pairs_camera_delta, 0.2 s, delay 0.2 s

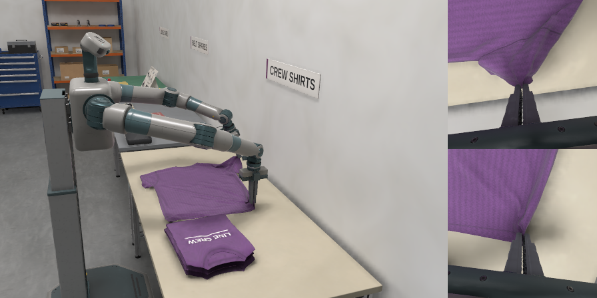R 140 251 2032, -1 94 33, 95 -10 30, 4. L 89 39 2465, 32 85 42, -32 -32 89, 4. Base. Camera 1750, 1 -94 -33

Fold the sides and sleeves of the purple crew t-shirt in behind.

R: position x=-15 y=-11 z=-10 rotation rx=+0.1 ry=+0.1 rz=+0.1 grip=+2 | L: position x=-32 y=-28 z=-21 rotation rx=-2.2 ry=-2.0 rz=+5.6 grip=-3 | base forward=+0 left=+0 turn_left=+0.0
